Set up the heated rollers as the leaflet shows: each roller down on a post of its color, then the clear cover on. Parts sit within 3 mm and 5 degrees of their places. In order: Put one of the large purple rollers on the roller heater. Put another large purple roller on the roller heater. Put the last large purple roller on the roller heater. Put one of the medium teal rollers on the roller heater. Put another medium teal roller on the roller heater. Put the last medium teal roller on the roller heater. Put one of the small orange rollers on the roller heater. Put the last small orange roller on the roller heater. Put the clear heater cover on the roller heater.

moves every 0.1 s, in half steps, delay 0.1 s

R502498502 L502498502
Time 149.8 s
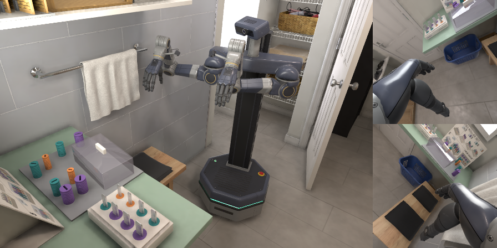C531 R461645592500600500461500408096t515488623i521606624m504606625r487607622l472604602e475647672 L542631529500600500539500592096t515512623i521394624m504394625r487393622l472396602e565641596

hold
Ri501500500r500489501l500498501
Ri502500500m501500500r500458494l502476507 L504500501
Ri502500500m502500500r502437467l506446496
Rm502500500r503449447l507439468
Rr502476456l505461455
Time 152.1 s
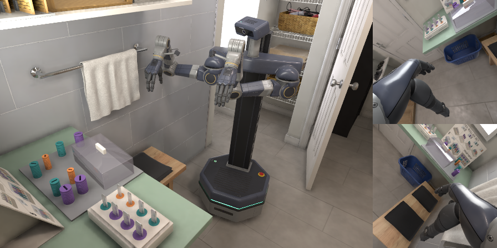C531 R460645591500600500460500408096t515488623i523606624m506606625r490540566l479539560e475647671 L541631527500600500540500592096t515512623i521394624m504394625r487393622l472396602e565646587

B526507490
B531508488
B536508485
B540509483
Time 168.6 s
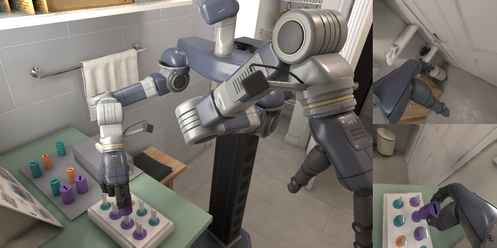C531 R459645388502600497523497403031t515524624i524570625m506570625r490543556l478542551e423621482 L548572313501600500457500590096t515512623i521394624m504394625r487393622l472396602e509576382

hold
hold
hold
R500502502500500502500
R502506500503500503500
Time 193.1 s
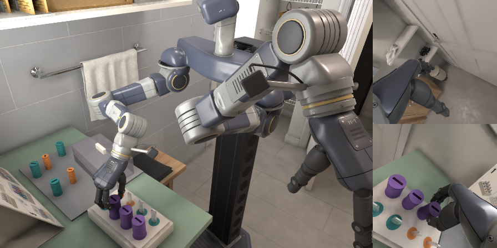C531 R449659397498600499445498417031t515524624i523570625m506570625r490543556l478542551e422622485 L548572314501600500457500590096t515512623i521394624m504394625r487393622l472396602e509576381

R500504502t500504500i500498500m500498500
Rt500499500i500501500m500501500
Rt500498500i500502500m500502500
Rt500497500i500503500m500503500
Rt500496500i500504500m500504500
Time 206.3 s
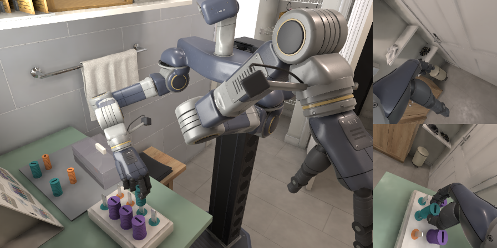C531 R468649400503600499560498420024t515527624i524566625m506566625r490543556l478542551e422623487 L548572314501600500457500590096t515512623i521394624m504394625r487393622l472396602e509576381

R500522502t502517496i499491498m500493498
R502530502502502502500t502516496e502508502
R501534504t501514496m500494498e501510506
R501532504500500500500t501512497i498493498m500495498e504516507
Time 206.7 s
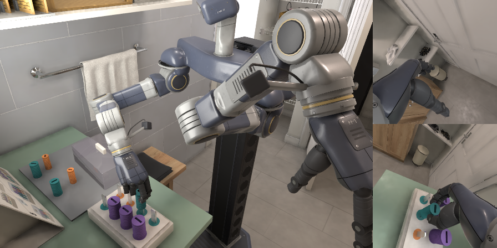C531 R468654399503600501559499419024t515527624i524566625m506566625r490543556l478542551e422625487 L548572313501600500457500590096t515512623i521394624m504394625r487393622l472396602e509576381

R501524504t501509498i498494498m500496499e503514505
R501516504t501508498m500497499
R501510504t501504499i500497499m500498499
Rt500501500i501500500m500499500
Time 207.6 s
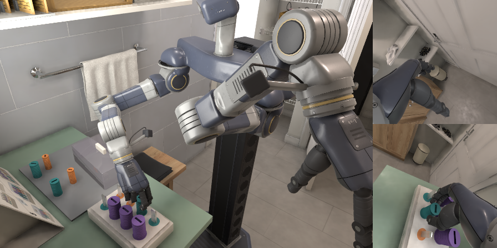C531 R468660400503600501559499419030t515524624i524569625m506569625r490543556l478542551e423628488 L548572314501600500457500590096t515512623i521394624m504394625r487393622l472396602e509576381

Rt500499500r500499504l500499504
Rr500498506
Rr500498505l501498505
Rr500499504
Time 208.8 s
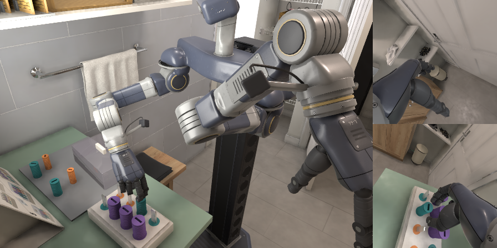C531 R464650401503600501557499418036t515521625i524572625m506572625r490540566l478539560e421624490 L549572313501600500457500590096t515512623i521394624m504394625r487393622l472396602e509576381

R404492546500520500500e486502567
R404498548500520500500e492506565
R404498546500520502500e495506561
R404498546500520502500e497504554
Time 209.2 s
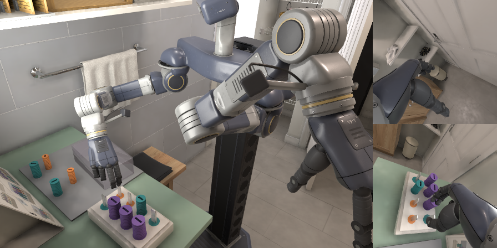C531 R443647411503600500545499411039t515520624i524574625m506574625r490540566l478539560e418623505 L548572314501600500457500590096t515512623i521394624m504394625r487393622l472396602e509576381

R404500546500520502500e499500551
R404500546500520502500
R404498546500520502500
R404498546500520502500
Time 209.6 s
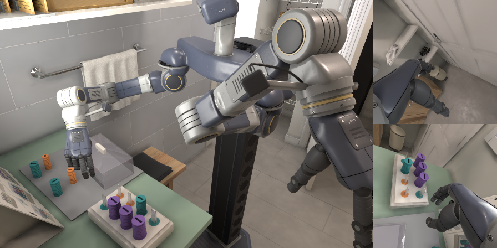C531 R421647421502600500530499405039t515520624i524574625m506574625r490540566l478539560e417624517 L548572314501600500457500590096t515512623i521394624m504394625r487393622l472396602e509576381

R404500546500520502500e500492529
R404500546500520500500e499488525
R404498546500520500500e500488518
R405498545500520502500e498488511
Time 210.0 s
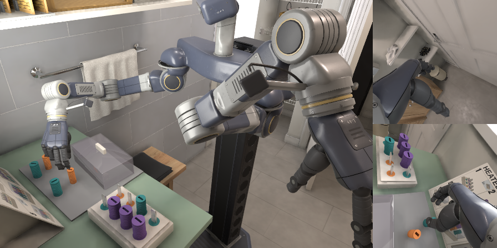C531 R399647431502600500515499401039t515520624i524574625m506574625r490540566l478539560e418623524 L548572314501600500457500590096t515512623i521394624m504394625r487393622l472396602e509576381

R405500545500520502500e497486507
R405500545500520502500
R405508543500520502500
R409522542500520502500
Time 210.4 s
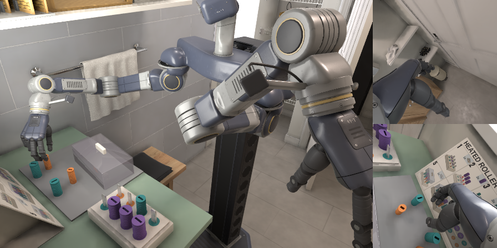C531 R377647441501600500500500400039t515520624i524574625m506574625r490540566l478539560e418620526 L548572314501600500457500590096t515512623i521394624m504394625r487393622l472396602e509576381

R424540537500518502500
R446556526500516502500
R468556515500510502500e503514493
R487540507
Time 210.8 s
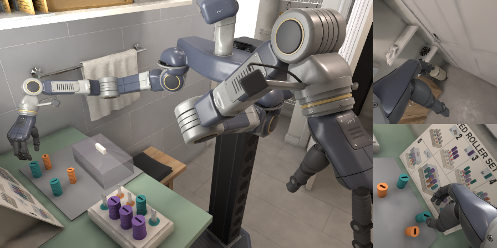C531 R360656449501600500486500401039t515520624i524574625m506574625r490540566l478539560e418622524 L548572314501600500457500590096t515512623i521394624m504394625r487393622l472396602e509576381

R498520502
R504506501
R504500501
hold
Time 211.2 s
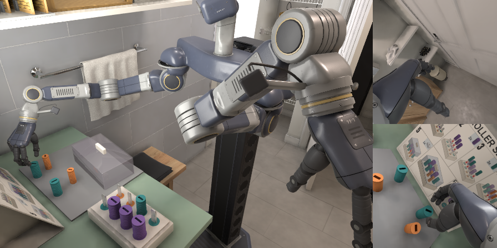C531 R358662450500600500484500401039t515520624i524574625m506574625r490540566l478539560e418623524 L548572314501600500457500590096t515512623i521394624m504394625r487393622l472396602e509576382

hold
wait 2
R504498499
hold
hold
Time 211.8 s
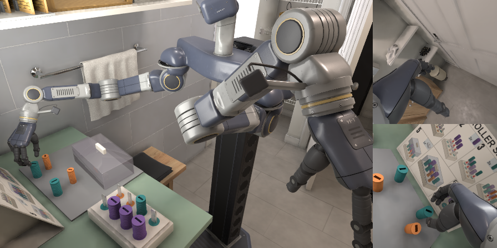C531 R358662449500600500484500401039t515520624i524574625m506574625r490540566l478539560e418623524 L548572314501600500457500590096t515512623i521394624m504394625r487393622l472396602e509576382

hold
R502518500
R502536500t500505500i500496500m500496500
R502534502500502502500t500506500i500495500m500495500
R502524502t500506500i500495500m500495500
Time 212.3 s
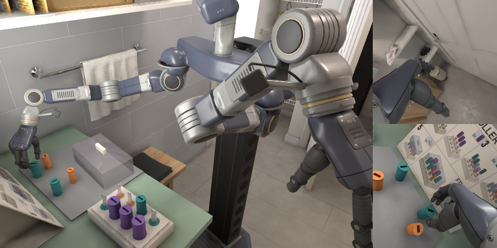C531 R358666449500600500484500401038t515520625i524573625m506573625r490540566l478539560e419625523 L548572314501600500457500590096t515512623i521394624m504394625r487393622l472396602e509576382

R502512502500500500500t500505500i500495500m500495500
Rt501505499i499497499m500498499
Rt502519495i498491498m500491497r500500498l501500498
Rt504534486i498484495m500485493r500500497
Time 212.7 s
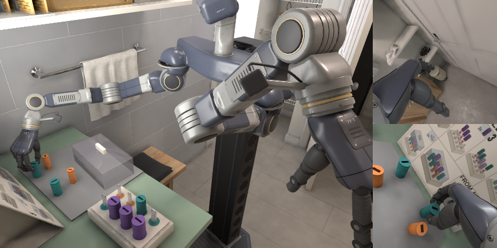C531 R358670449500600500484500401026t515526625i524567625m506567625r490540566l478539560e419627523 L548572314501600500457500590096t515512623i521394624m504394625r487393622l472396602e509576382

Rt504537483i498481493m499483492l501500497
Rt504534485i498481494m499483493r500500497
Rt503531487i497482494r500500497l500500497
Rt503527490i497484496m500486495
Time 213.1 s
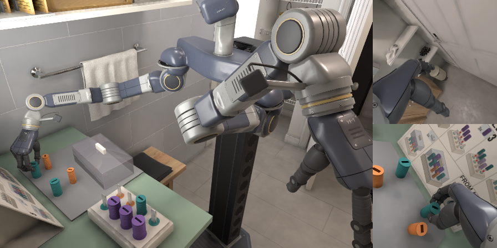C531 R358670449500600500484500401022t515530624i525567625m505567624r490540563l479539557e419627523 L548572314501600500457500590096t515512623i521394624m504394625r487393622l472396602e509576382

R502494502t502521493i498488497m501489497r500500497l500500498
R502472502t501517495i498490498m501491498l500501498
R502444500500502500500t501512497i499492498m501493498r500500497l500501498
R502416500500508500500t500509497i499494498m500495498l500501498e486458503
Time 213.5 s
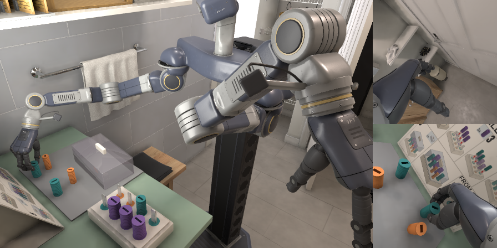C531 R358668449500600500484500401023t515529624i524567626m506567625r490540560l479540554e419626524 L548572314501600500457500590096t515512623i521394624m504394625r487393622l472396602e509576382

R506402501500512500500t500507499i499496499m500496499r500501498l500501498e488450511
R519400494498516500500t500506499i499497499m500497499e490456512
R535410482498518498500t501510498i499495499m500496499r499502499e494464510
R557432471500518498500t502514496i499493498m500494497
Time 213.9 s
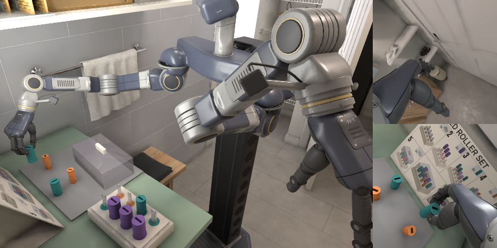C531 R360648448500600500475500403025t514527625i524567625m506567625r491541557l478541552e417617527 L548572314501600500457500590096t515512623i521394624m504394625r487393622l472396602e509576381

R579456458500516500500t502513497i499494499m500494498
R588478452498518500500i499493499m499493498r500501499
R592490451498518498500t501515496i499492498e500500502
R594496451500518498500t501514496e496492493
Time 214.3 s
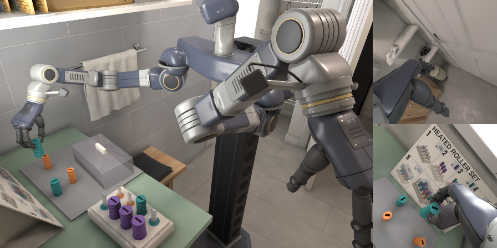C531 R375637440500600499462499407024t515528624i524567626m506567625r490542557l478541551e417615529 L548572314501600500457500590096t515512623i521394624m504394625r487393622l472396602e509576381

R594498451500518498500t501512497i499493498m500494498e494490483
R594498451498518498500t501510497i499495498m500495498
R594498451498518498500t501510498i499495499
R594500451498516498500t501510498m500496499
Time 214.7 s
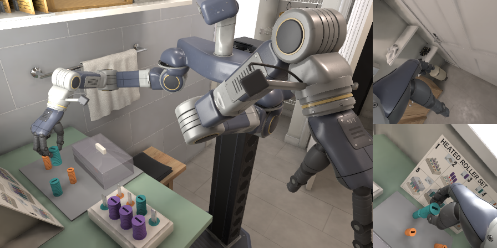C531 R396637429500600498450498413024t515527624i524567625m506566625r490543556l478541551e416613526 L548572314501600500457500590096t515512623i521394624m504394625r487393622l472396602e509576381

R592500451500516498500t501514497i499493499m500494498e492480442
R592498451500518500500t501515496
R594498451498518500500t501512497
R594504453498518498500t501510498i499495499m500495499
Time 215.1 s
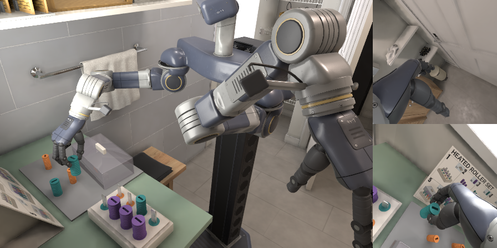C531 R416637417500600497439498421024t515528625i524567626m506566625r490543556l478541551e414609514 L548572314501600500457500590096t515512623i521394624m504394625r487393622l472396602e509576382

R590512454500518498500t501507498i499496499m500496499e509488412
R573524461500514500500t500506499m500497499r500500501l500500501
R554532474498508500500t500505499i500497499m500498499r500499502l500500502
R530528487498504500500t500504499r500499503l501499503
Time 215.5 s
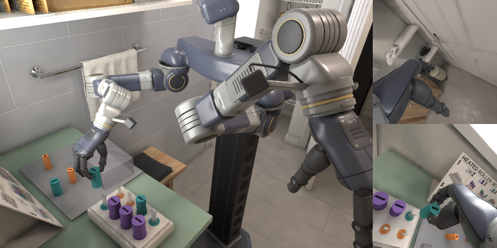C531 R435640407500600496430497429025t515527625i524567626m506566626r490543556l478541551e416607496 L548572313501600500457500590096t515512623i521394624m504394625r487393622l472396602e509576382

R512518497i500498499r500499503
R503510503t501507498i500497499
Rt501510498i499496499m500496499
Rt501514497i499493499m500494498r500501498l500501499
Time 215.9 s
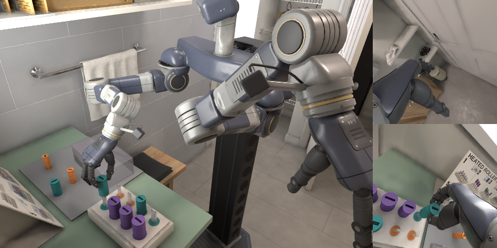C531 R439645405500600495428497430025t514526624i524567625m506567625r490541560l479540554e417610492 L548572314501600500457500590096t515512623i521394624m504394625r487393622l472396602e509576382

Rt502518495i498491498m500491497l500501498
R500498502r500501497
Rt501514496i499492498m500493497l500501498
R498498502t501512497i499494498m500494498
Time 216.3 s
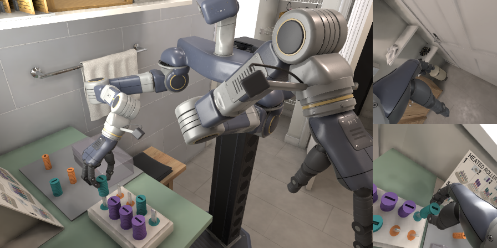C531 R439645405500600495428497430024t515528624i524567626m506566625r490542558l479541553e417610492 L548572314501600500457500590096t515512623i521394624m504394625r487393622l472396602e509576382

Rt501510497m500495498r499501499
Rt501509498i499495499m500496499
Rt501510498
Rt501514497i499493499m500494498
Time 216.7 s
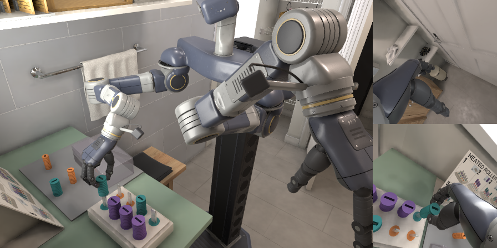C531 R438645405500600495428497430024t515527624i524567625m506566625r490543556l478542551e417610492 L548572314501600500457500590096t515512623i521394624m504394625r487393622l472396602e509576382

Rt501513497i499493498
R500500502500502500500t501511497i499494498m500495498
R500504502502504502500t501508498i500495498m500496498
R500506502503506503500t501507499i500496499m500497499
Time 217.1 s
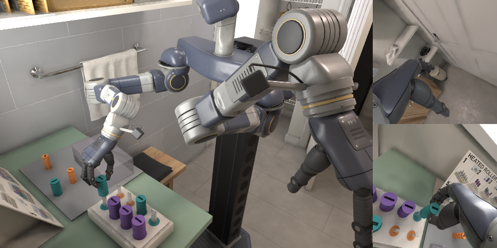C531 R438645405500600495428497431024t515528624i524567626m506566625r489543556l478542551e417610492 L548572314501600500457500590096t515512623i521394624m504394625r487393622l472396602e509576381

R500506502t501509498m500496499r500499501l500499501
R500508502t501513497i499494499m500494498r500499500l500499500
R500508502
R501508504t501511497r500501499
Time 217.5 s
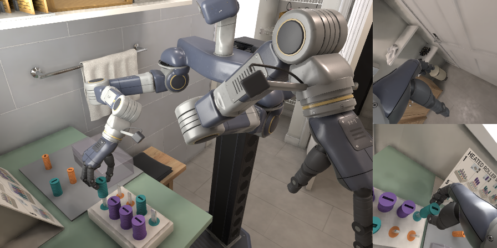C531 R438647405498600497426496432024t515527625i524567625m506567625r490542557l478541552e418610491 L548572313501600500457500590096t515512623i521394624m504394625r487393622l472396602e509576381

R501508504t501510498i499495499m500495499l501501499
R500504502t501509498m500496499
Rt501508498i499496499l501500500
R502500502t501507499m500497499r500500501
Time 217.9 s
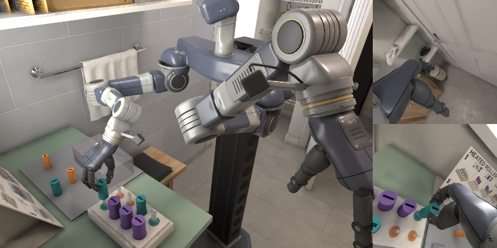C531 R438648405498600497426496433024t515527625i524567626m506567626r490543556l478542551e418611491 L548572314501600500457500590096t515512623i521394624m504394625r487393622l472396602e509576381

Rt501506499i499497499r500499502l500499502
Rr500499502
Rt500505499m500498499r500499502l501499502
R501500504r500499502l501499502
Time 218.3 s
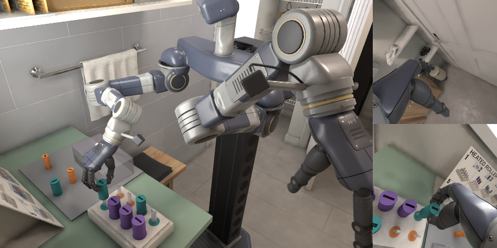C531 R438649405498600497426496433025t515527625i524567625m506567626r490542558l478541553e418611491 L548572314501600500457500590096t515512623i521394624m504394625r487393622l472396602e509576381

R500508502t500506498m500497499e498498502
R500516502502500498500t501508498i500496499
R500526502t501510498m500496499r500501499l500501499
R500534502t501513497i499493499m500494498r500501498
